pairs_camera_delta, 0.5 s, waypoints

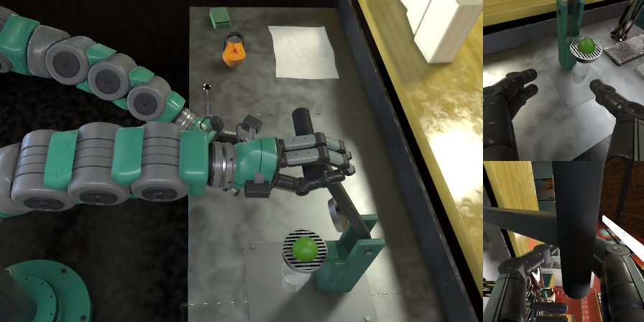R 133 12 575, 99 4 16, 16 -60 -79, 12, tips 0 -14 145, 12 16 147, -12 15 146. L 1 24 871, 74 61 27, -41 73 -54, 70, tips 0 44 146, 12 -42 147, -12 -43 147. Camera 1885, 5 -60 -80

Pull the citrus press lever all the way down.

R: position x=+0 y=+1 z=+0 rotation rx=-0.2 ry=-0.1 rz=+0.2 grip=-9 thumb thumb_x=+0 thumb_y=+7 thumb_z=-2 index index_x=+0 index_y=-6 index_z=-2 middle middle_x=+0 middle_y=-6 middle_z=-1 | L: position x=-27 y=-29 z=+11 rotation rx=-0.3 ry=-3.3 rz=+0.1 grip=+1 thumb thumb_x=+0 thumb_y=+0 thumb_z=+0 index index_x=+0 index_y=+0 index_z=+0 middle middle_x=+0 middle_y=+0 middle_z=+0
